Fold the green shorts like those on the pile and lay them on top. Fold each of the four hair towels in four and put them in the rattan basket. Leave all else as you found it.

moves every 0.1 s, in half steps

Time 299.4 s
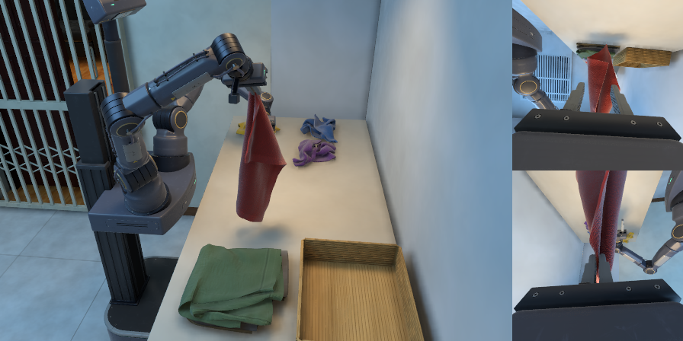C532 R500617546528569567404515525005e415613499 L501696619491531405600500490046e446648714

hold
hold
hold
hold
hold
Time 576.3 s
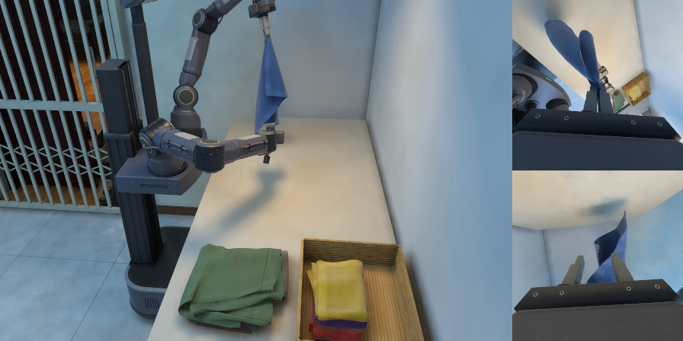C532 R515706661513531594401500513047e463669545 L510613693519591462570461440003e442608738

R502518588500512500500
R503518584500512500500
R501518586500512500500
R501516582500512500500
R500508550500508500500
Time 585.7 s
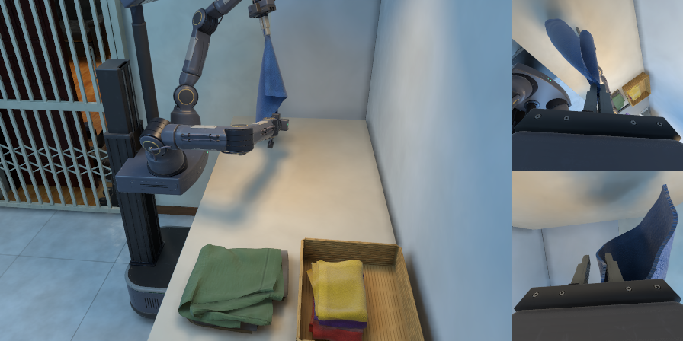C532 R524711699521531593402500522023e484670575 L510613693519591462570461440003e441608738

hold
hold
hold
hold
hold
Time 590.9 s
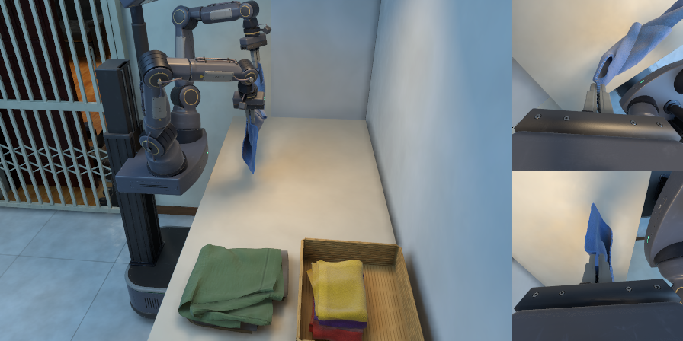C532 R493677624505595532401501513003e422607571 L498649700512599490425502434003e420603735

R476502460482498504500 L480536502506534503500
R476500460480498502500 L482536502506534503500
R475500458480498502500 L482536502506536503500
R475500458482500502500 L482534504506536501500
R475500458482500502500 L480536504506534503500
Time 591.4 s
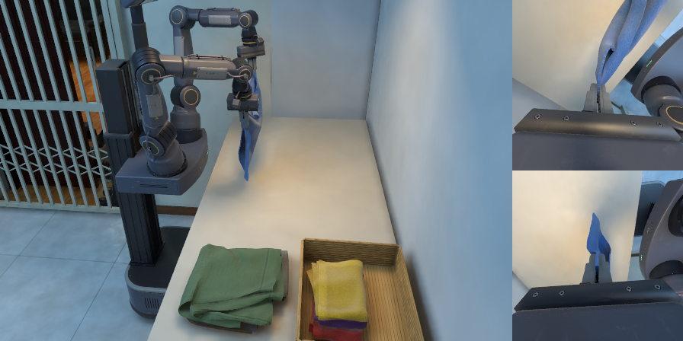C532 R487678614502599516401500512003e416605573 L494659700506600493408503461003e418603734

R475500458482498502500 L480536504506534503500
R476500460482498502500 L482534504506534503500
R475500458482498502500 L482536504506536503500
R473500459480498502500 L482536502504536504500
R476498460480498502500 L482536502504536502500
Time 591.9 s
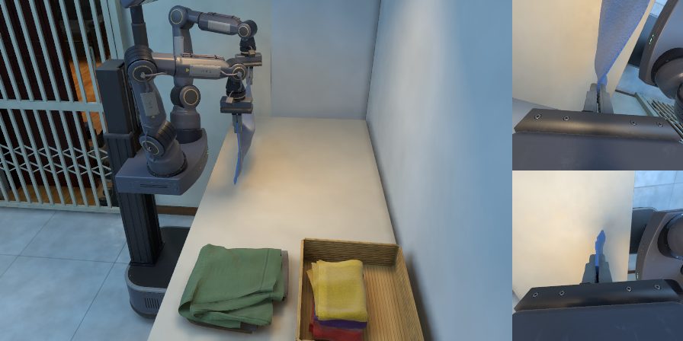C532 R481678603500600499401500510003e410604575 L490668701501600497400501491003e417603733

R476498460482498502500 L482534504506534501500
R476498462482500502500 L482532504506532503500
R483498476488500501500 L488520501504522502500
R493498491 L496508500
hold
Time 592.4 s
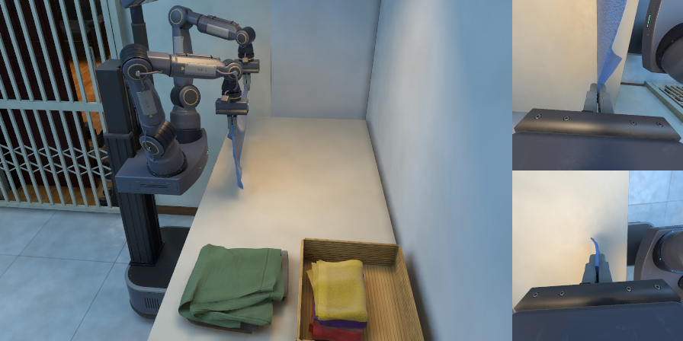C532 R477678597499599489401500510003e406604576 L488674702500600500401500510003e417603733

hold
hold
hold
hold
hold
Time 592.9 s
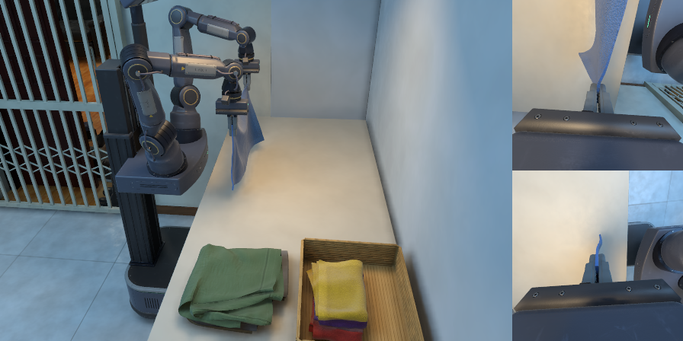C532 R477678597499599489401500510003e406604576 L488674702500600500401500510003e417603733

hold
R500512500500498502500 L498508500500500504500
R500526500501498506500 L498516500501500506500
R502534500501500508500 L500522500501500508500
R502530500501500508500 L504520500501500506500
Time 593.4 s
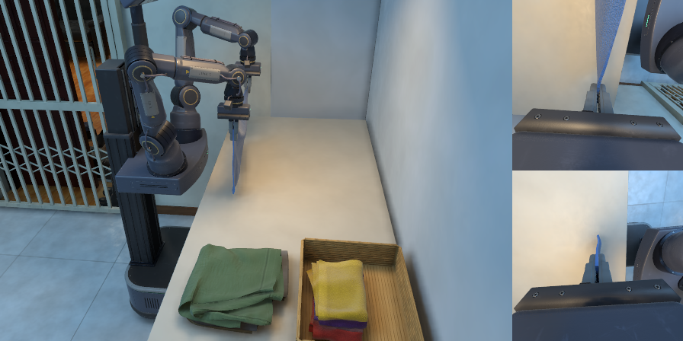C532 R478683597495599490401496510003e410604575 L488677702496600501401496510003e421604736

R512522499501500508500 L512516499501500508500e550518533
R524514497501500506500 L524512497501502508500e565524541
R530512497501500508500 L530512499501500508500e571528538
R530512497501500508500 L530512497501500508500
R530512497501500508500e552520482 L530510497501500508500
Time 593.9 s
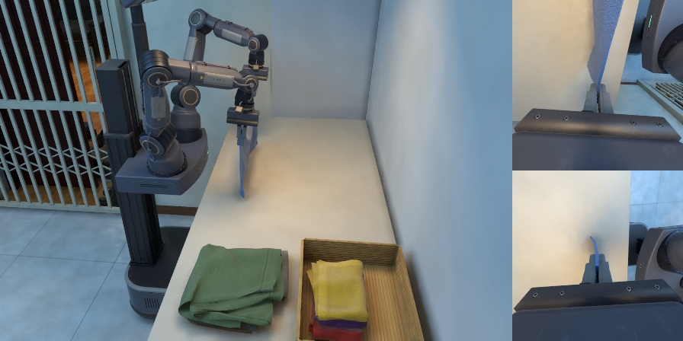C532 R485687596488599491401489510003e422607571 L495681701489599501401489510003e437609744

R530510497501500506500e552522482 L532510496501500506500
R540516496501500506500e557524486 L540516496501500506500
R550520495e563526489 L548522497
R556524496500500504500e564530493 L556526496
R556524496e562532495 L556522494500500502500
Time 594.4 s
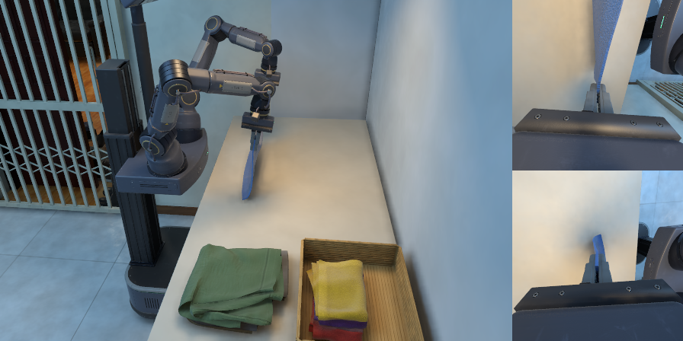C532 R497692595483598491402484510003e436613568 L507686700485599502402485510003e453618747

R556520494e556530498 L556518494500500500500
R560514493500498496500e552528500 L560514495
R562510493e551528502 L562512495500500496500
R562510495500500496500 L562512493500500496500
R562512493500500496500 L562512493500500496500
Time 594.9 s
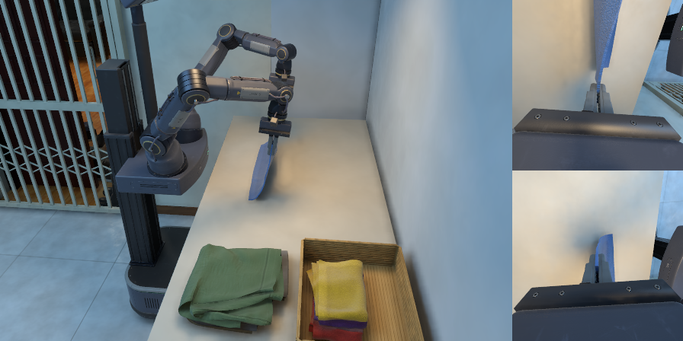C532 R513696594486599491401486510003e450621568 L523690698486599501401486509003e467626744

R558512494500500496500 L558510494500502496500
R536506496 L536506496
L512500499500500498500
hold
hold
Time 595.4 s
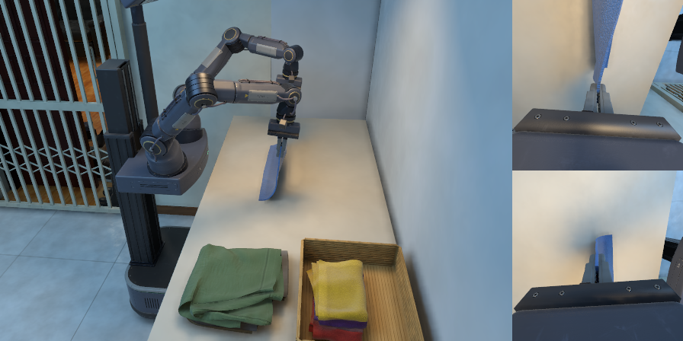C532 R520697593487599491401488510003e456624570 L530691697488599501401488510003e473629741

hold
hold
hold
hold
hold
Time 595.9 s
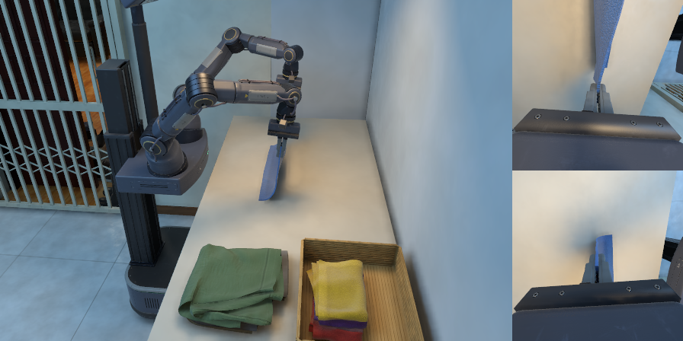C532 R520697593487599491401488510003e456624570 L530692697488599501401488510003e473629741

hold
hold
hold
hold
hold
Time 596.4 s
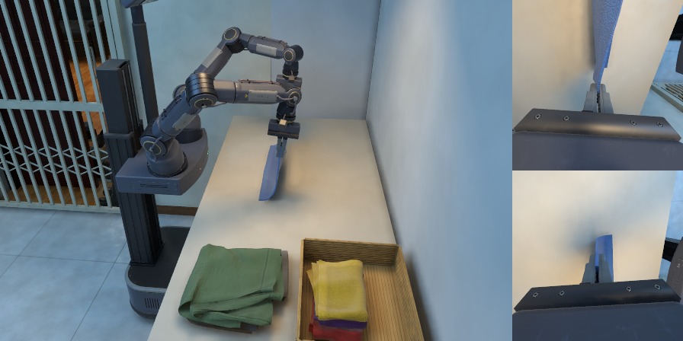C532 R520697593487599491401488510003e456624570 L530692697488599501401488510003e473629741

hold
hold
hold
R502502500 L500502500
R516522498500500498500 L514520498500500498500
R530542497499500494500 L530542497499500494500
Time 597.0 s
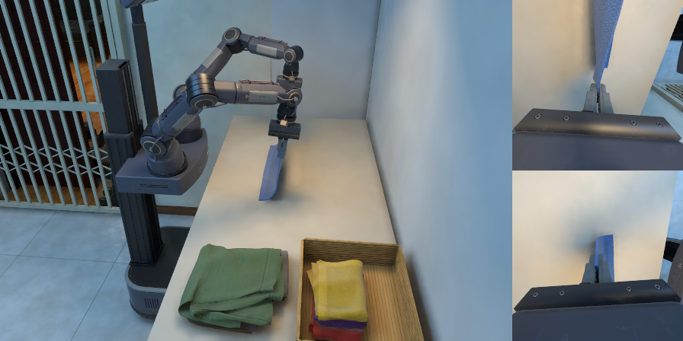C532 R521699593487599491401488510003e457625570 L531693697488599501401488510003e474630741

R540554496499500492500 L540554498499500492500
R540554496499500492500e532534496 L540554498499500492500
R532554496499500490500 L532552496499500492500
R522552498499500490500 L524552497499500490500
R518552500499500490500 L518554498501500488500e515526506
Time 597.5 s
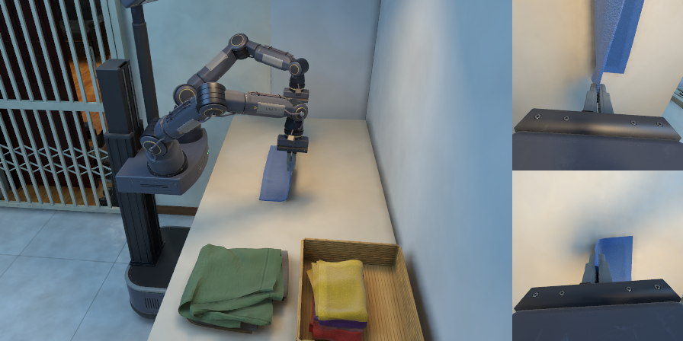C532 R530713592494599490401495510003e463632569 L540707696495600500401495510003e479637740

R516548498499498490500 L516550498499500490500
R510530499 L510530499499500494500
hold
L498498500
R498498500
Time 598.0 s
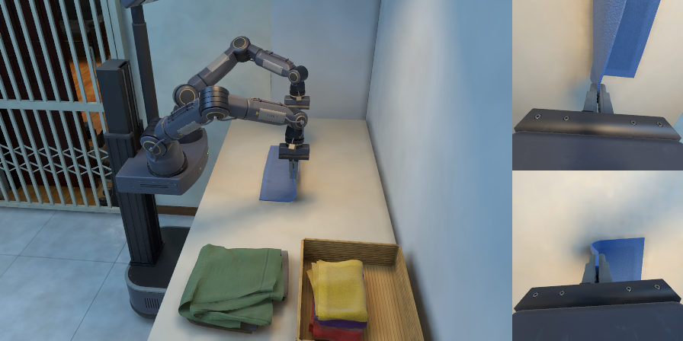C532 R532720591498599489400499510003e465634569 L543714696500600500400500510003e481640742

hold
R498498500500500498500
R498498500
hold
hold
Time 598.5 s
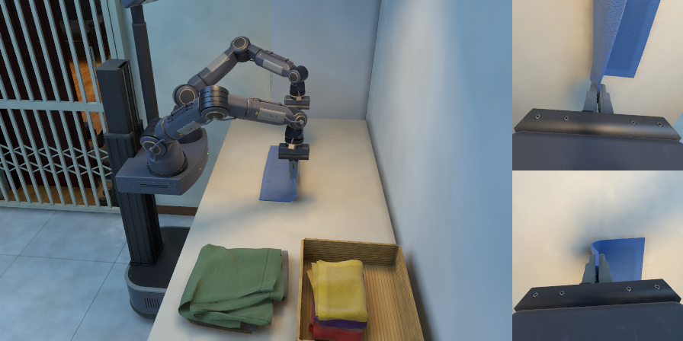C532 R533720591499599489400500510003e465634569 L543714696499600500400499510003e481640742

hold
hold
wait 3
R486502502501500494500 L484502502499502492500
R476504501503500488500 L472506503498502486500
R468506502502500484500 L464508504498500484500
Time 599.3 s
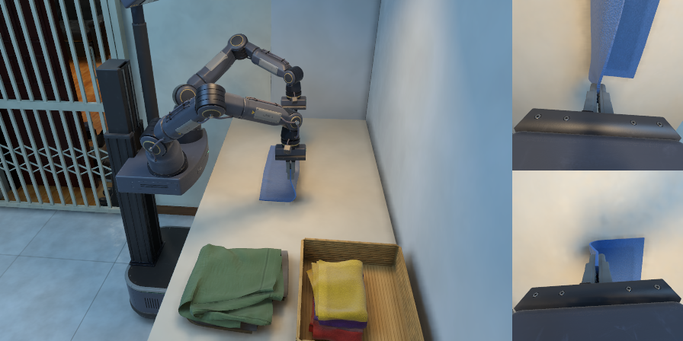C532 R530721592504599490401505510003e462632568 L540715697505600500401505510003e478637744

R468508502502502484500 L466512504498500486500
R470512503503502488500 L468516504499502488500
R472514501503500490500 L470518503499502488500
R474516503501500490500 L470520503499500490500
R474518503501500492500e485494490 L468522504499500492500
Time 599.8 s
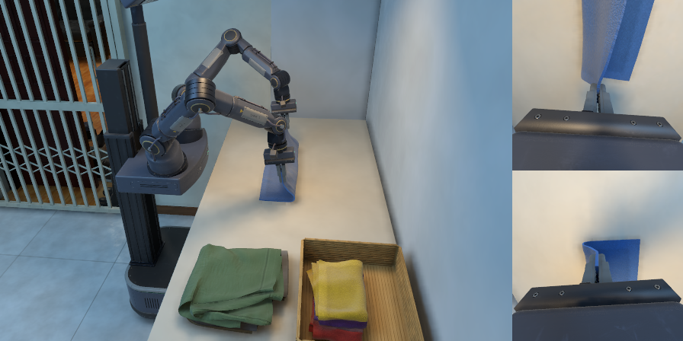C532 R523725592515599491402516511003e455627565 L532720697515599499402515511003e471632748

R474520503503500494500 L470524503
R474522501 L472528503
R476524501 L474530503
R478526502502500502500 L476532505
R480526502504500504500 L478534502500502502500
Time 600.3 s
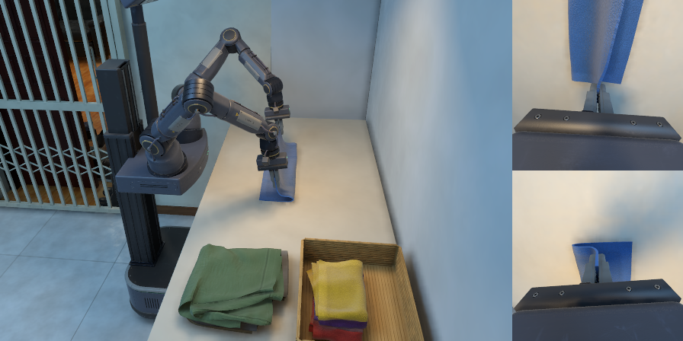C532 R517731593516599494402516511003e453627564 L525728698516599498402516511003e469632750

R482528500505500506500 L480536502501502506500
R484530500505500508500 L480536502501502508500e519526506
R484530502505500510500 L482536502501500510500
R486530502503502510500 L484538502501500512500
R488532501503502512500 L488540501501500512500
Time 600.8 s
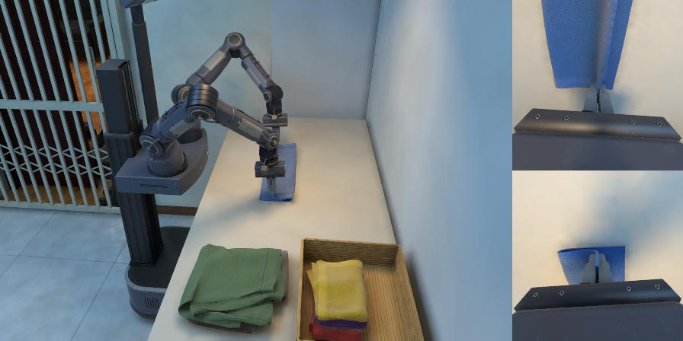C532 R513739593508600497401508512003e457631562 L521738699507600499401507512003e473637750

R490534501504500514500 L490542501501502512500
R492530499504500514500e521536488 L492538501501502512500
R494518499 L494522501501500510500
R496506500502500504500
L496504500
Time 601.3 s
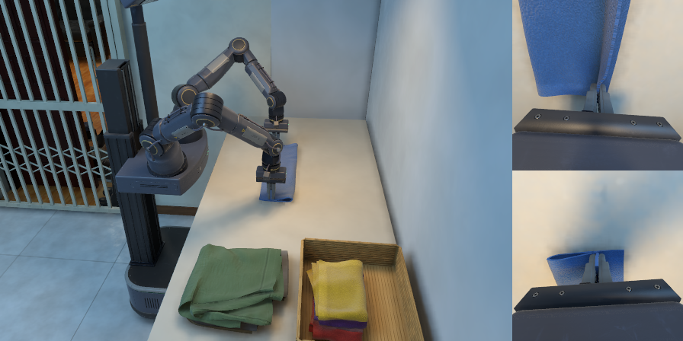C532 R512744593500600500401500512003e460637560 L520744699500600500401500512003e478643750

L496504500
hold
R498502500500500500510 L496504500500500500510
hold
hold
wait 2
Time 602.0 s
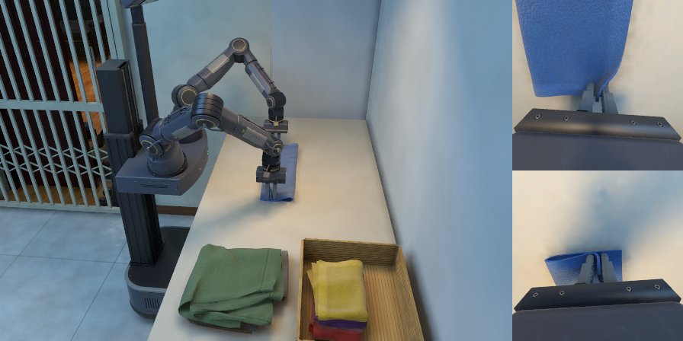C532 R512745593500600500401500512013e460637560 L520745699500600500401500512013e478643750

hold
R498500500500500500510 L498500500500500500504
R494500501 L496500500
R490500501500500500511 L494500501500500500508
R486500502 L490500501
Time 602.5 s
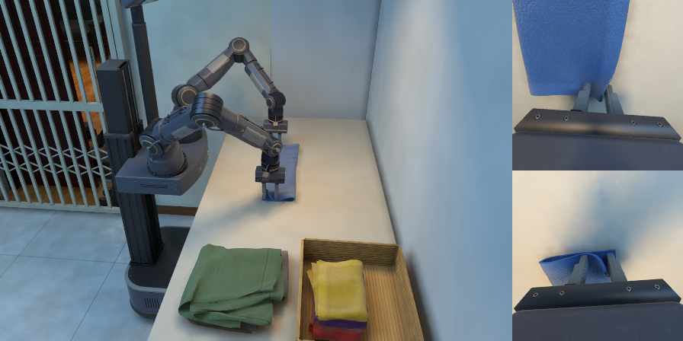C532 R511745593500600500401500512034e460636560 L519745699500600500401500512025e478643750

R486500500498500500511 L490500501500500500509
R484500500 L488500501
R486500502500500500512 L488500501500500500508
R484500502 L486500504
R484500502500500500511 L488500503500500500508
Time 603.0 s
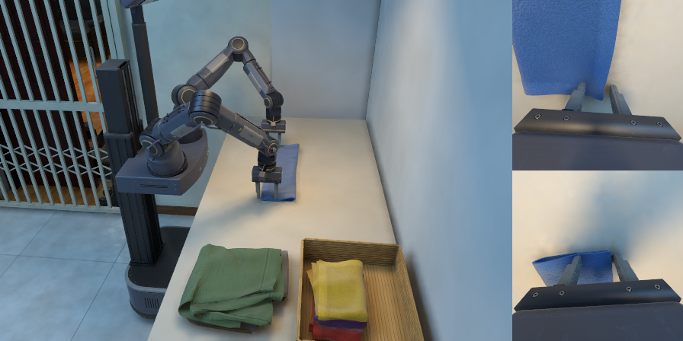C532 R508745594500600500401500512064e459635560 L517745699500600500401500513048e477642750

R484500502 L488500501
R486500502 L488500501
R484500502 L486500502
R482500502 L486498502
hold
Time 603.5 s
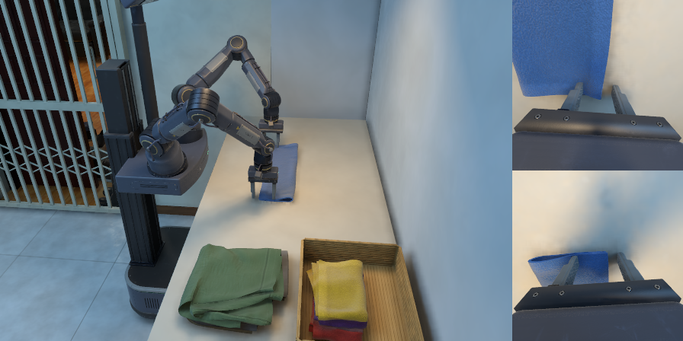C532 R504745594501600500401501512068e457633560 L514745700500600500401500513050e476641751

R494498501
R496486500 L498488500
R496472500 L498472500
R498452500 L498450500
R500436502 L498434502500498500500e474470503
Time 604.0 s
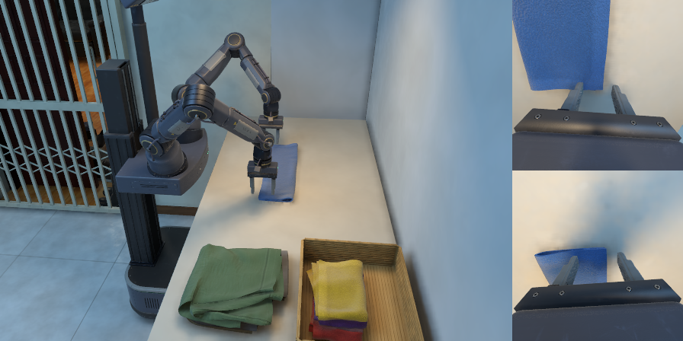C532 R504738594500600500401500512068e454630561 L514738700500600500401500512050e473637751

R504440514500488500500 L495436507500494500500e471470507
R509450529500474500500e494492503 L489444511500488500500
R512460537500468500500 L487452513500484500500
R512462537500468500500 L488452515500482500503
R512460539500466500500 L488452517500482500500
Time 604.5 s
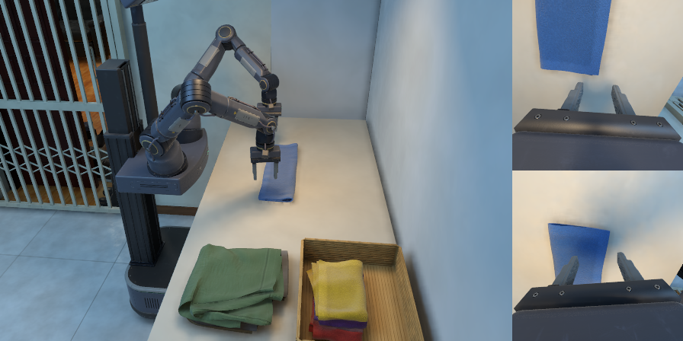C532 R507725602500600500401500489068e452627562 L512724703500600500400500500050e464629752

R512462537500466500500 L488454515500482500500
R510466537500466500500 L488456515500482500500
R510466537500468500500 L488456515500484500500
R510468539500466500500 L488458515500484500500
R512468539500466500503e519510508 L487460513500482500500
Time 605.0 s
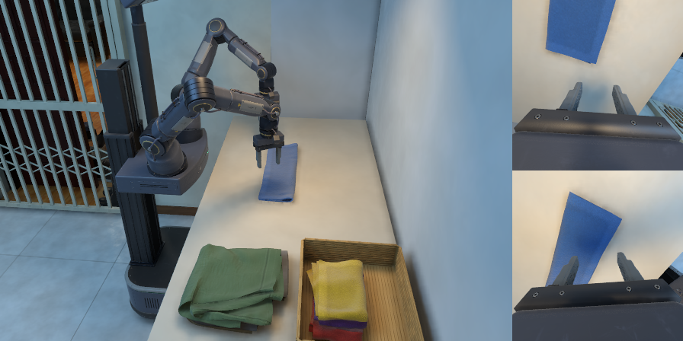C532 R510717612500600500409500459068e455626566 L509713707500600500401500485053e454621751

R512470537500466500500 L488462515500482500500
R512474535500468500500 L488464515500484500503
R512476537500468500500 L488464515500484500500
R512476539500466500500 L488466515500482502500
R512478539500466500500 L488468515500482502500
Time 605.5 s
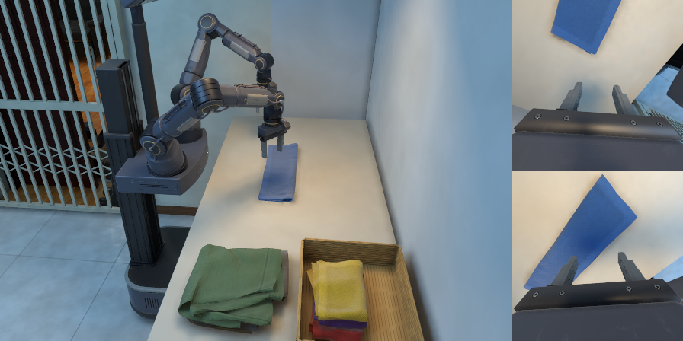C532 R514710622500600500425500434071e460628569 L506704711500600500405500469056e445615749

R510480537500466500500 L487472513500484500504
R510482537500468500500 L485474514500484500500
R512484537500466500500 L485476514500482500500
R512488537500466500500 L488478515500482500500
R512490537502466498500e526518517 L488478515500482500500
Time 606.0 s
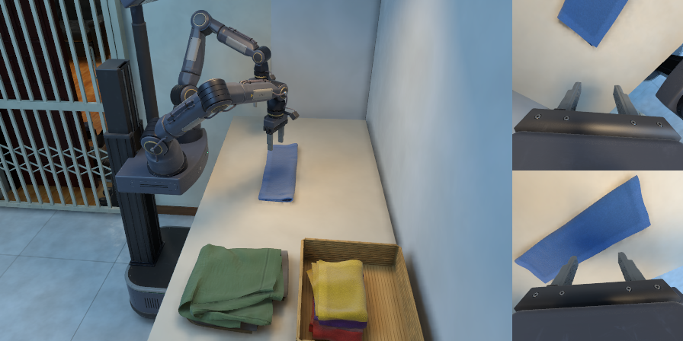C532 R517706631500600500448499414071e465630575 L504697715500600500411500455057e438611747

R512490537502468498500e524520517 L488480515500484500500
R512490537500468500500e525518523 L488480515500484500503
R510492537500466500500e525516527 L485482514500482500500
R510492539500466500500e523516528 L486484516500482500500
R510494537500468500500e523516528 L486486516500484500500
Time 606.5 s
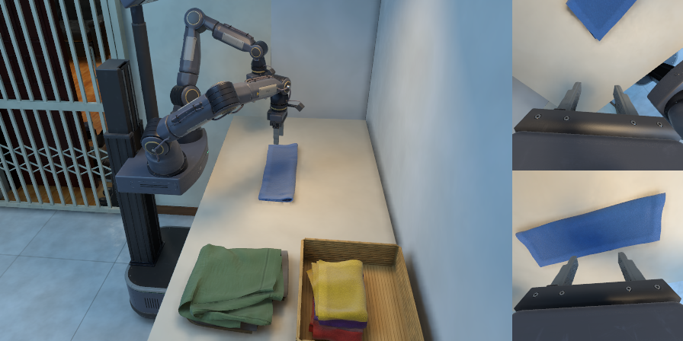C532 R521704641500600500476500403071e471635580 L501693719500600500419500442060e431608743

R512494535500468500500e521516528 L487486513500484500500
R506496521500480498500 L491490509
R501498508500492498500
R498498500
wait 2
L498498498
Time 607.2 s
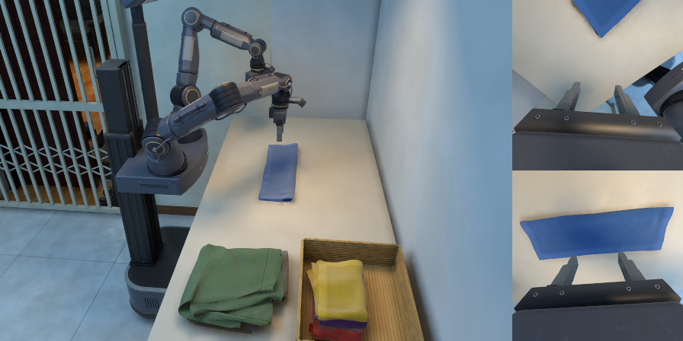C532 R522704645500600500488500401071e474637584 L500692721500600500422500437060e428607742

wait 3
L498498498500498500500
hold
hold
L498498498
hold
hold
R500532500
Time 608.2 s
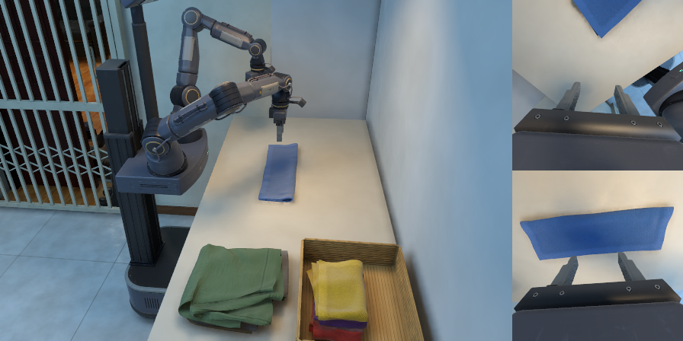C532 R522704645501600500488500401071e474637584 L500691720500600500423500436060e429607742

R500566502
R500586502
R500582500e524540497
R500584500
R500584502
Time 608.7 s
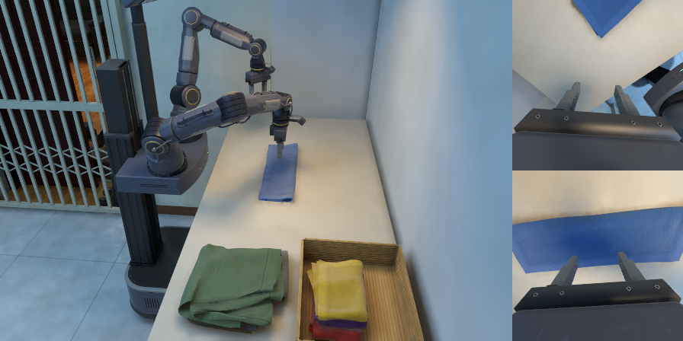C532 R523726646500600499488500401071e479645584 L500691720500600500423500436060e429607742

R500584502
R498578502
R498560500
R498540500e510528499
R500530498
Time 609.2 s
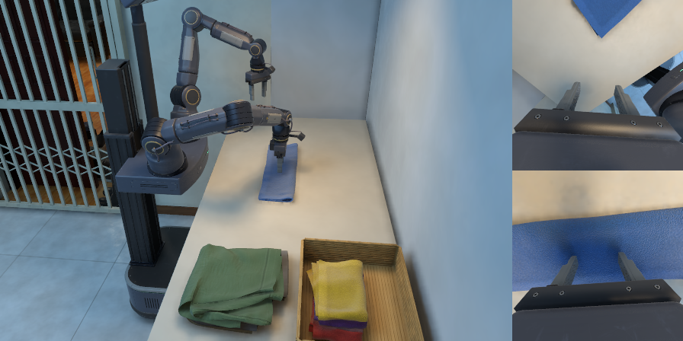C532 R523742647500600500488500401071e483653586 L500692720500600500423500436060e429607742

R498530498
R500516498
R498506498
R498506498500498500493
R498506498
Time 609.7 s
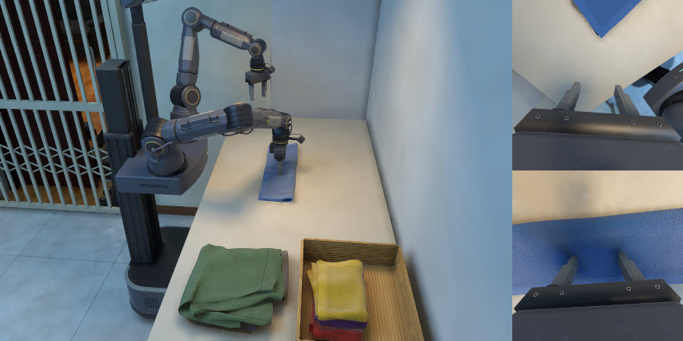C532 R523745647501600500489500401071e484655586 L500692720500600500423500436060e429607742

hold
R498506498500500502504
R498506498500500502505
hold
R498506498500500500492
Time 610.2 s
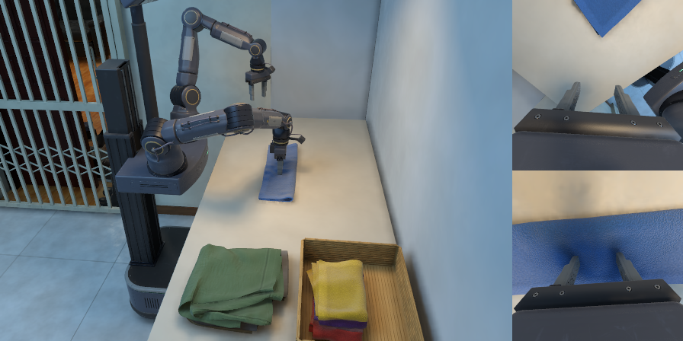C532 R523745647500600500489500401065e484655586 L500691720500600500423500436060e429607742

hold
hold
hold
R498506498500500500493
hold
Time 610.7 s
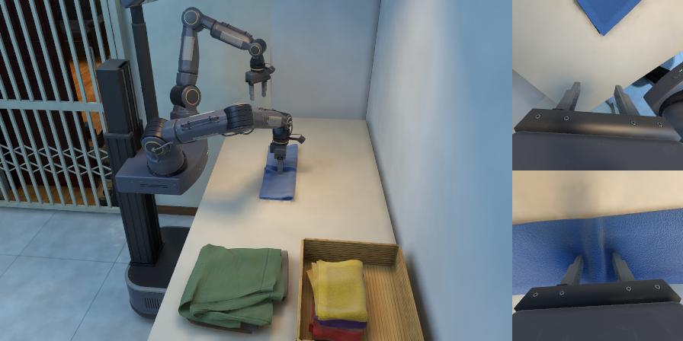C532 R523745647500600500489500401050e484655586 L500691720500600500423500436060e429607742

R496506498500500500492
hold
hold
hold
R496506498500500500492
hold
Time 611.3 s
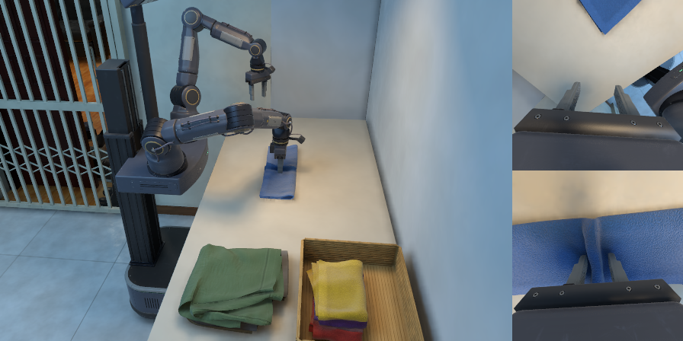C532 R523745647501600500489500401036e484655586 L500691720500600500423500436060e429607742

R498506496498500502493
hold
R498506498500500500490
R498506498500500500490
R496506496500500500493
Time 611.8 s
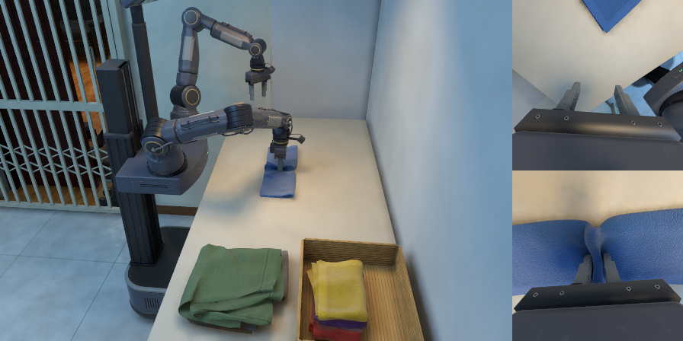C532 R523745647500600500489500401021e484655586 L500691720500600500423500436060e429607742

hold
R496506498500500500492
hold
R496506498500500500494
R496506498500500502494
